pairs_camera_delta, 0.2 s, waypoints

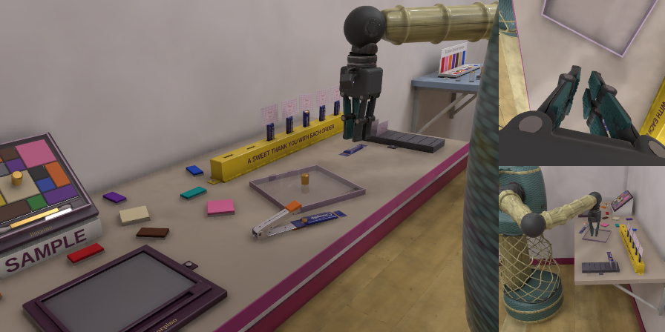R 250 -80 989, 2 94 34, -57 -27 77, 16. Base. Camera 388, -5 -93 -35

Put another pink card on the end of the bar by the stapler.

position x=+13 y=-11 z=+22 rotation rx=+0.2 ry=-0.7 rz=-0.9 | base forward=+0 left=+0 turn_left=+0.0
